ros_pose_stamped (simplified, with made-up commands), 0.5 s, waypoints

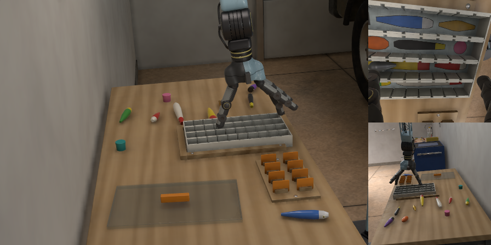R 483 -124 82, -10 4 -99, -92 36 11, 152, tips 0 -93 176, 30 125 157, 0 90 178, -30 124 157. Camera 1320 1208 723, -39 -84 -38, -89 45 -7
pose: {position: {x: 0.4832, y: -0.1238, z: 0.0820}, orientation: {x: 0.562, y: -0.826, z: -0.047, w: 0.030}}
gripper: {position: 0.1523}
thumb: {thumb_x: 0.0000, thumb_y: -0.0933, thumb_z: 0.1761}
index: {index_x: 0.0303, index_y: 0.1246, index_z: 0.1570}
middle: {middle_x: 0.0000, middle_y: 0.0901, middle_z: 0.1779}
ring: {ring_x: -0.0303, ring_y: 0.1245, ring_z: 0.1573}

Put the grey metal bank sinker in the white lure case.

pose: {position: {x: 0.4693, y: -0.1188, z: 0.0660}, orientation: {x: 0.565, y: -0.823, z: -0.047, w: 0.031}}
thumb: {thumb_x: 0.0000, thumb_y: -0.0932, thumb_z: 0.1762}
index: {index_x: 0.0303, index_y: 0.1245, index_z: 0.1570}
middle: {middle_x: 0.0000, middle_y: 0.0906, middle_z: 0.1776}
ring: {ring_x: -0.0303, ring_y: 0.1245, ring_z: 0.1574}
